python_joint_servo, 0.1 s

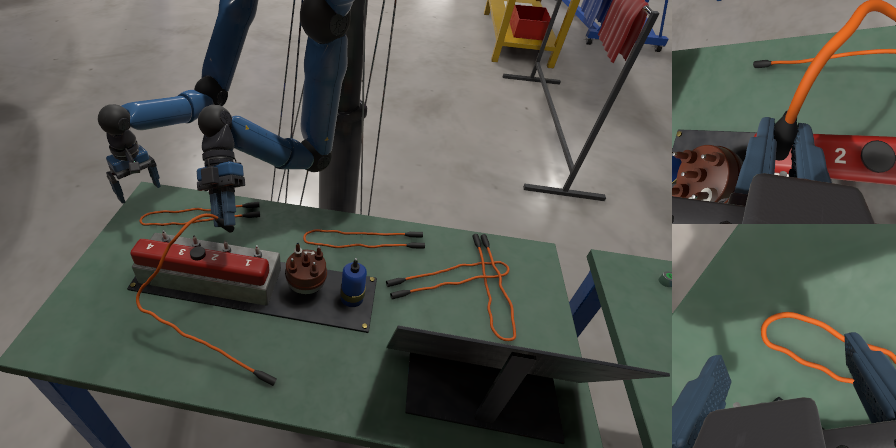R joints -24 28 79 0 -106 102, 554 -4 102, 1 1 -100, -98 -21 -1, 94. L joints 2 -1 133 -44 -102 12, 432 383 243, 28 70 -66, 65 -64 -40, 17. Torso joints 787. Base. Camera 619 1104 930, -40 -60 -70, -85 53 3
right.servo_j([-0.416, 0.486, 1.384, 0.008, -1.859, 1.782])
right.gripper.move(0.094)
left.servo_j([0.043, -0.023, 2.324, -0.776, -1.784, 0.205])
left.gripper.move(0.017)
torso.move(0.787)
base.move(0.000, 0.000, 0.000)

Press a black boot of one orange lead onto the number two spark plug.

left.servo_j([-0.095, -0.095, 2.394, -0.848, -1.730, 0.545])
left.gripper.move(0.000)
